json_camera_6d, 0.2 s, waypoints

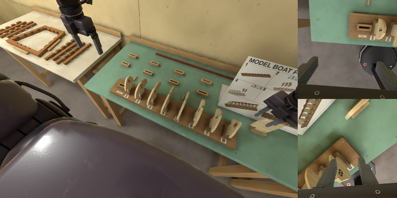R 469 82 480, 0 53 85, 44 76 -48, 40. L -260 -227 517, 0 54 84, 88 40 -25, 110. Base. Head 28 57. Camera 646, 0 -53 -84
{"right": {"position": [0.469, 0.082, 0.480], "rotation": [0.896, -0.376, 0.235, 0.444, 0.759, -0.477], "gripper": 0.040}, "left": {"position": [-0.260, -0.227, 0.517], "rotation": [0.472, -0.744, 0.473, 0.882, 0.397, -0.255], "gripper": 0.110}, "base": [0.000, 0.000, 0.000], "head": [0.491, 1.003]}

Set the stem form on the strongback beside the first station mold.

{"right": {"position": [0.495, 0.085, 0.487], "rotation": [0.973, -0.197, 0.123, 0.232, 0.823, -0.519], "gripper": 0.040}, "left": {"position": [-0.260, -0.226, 0.516], "rotation": [0.472, -0.744, 0.473, 0.882, 0.396, -0.256], "gripper": 0.110}, "base": [0.000, 0.000, 0.000], "head": [0.491, 1.003]}
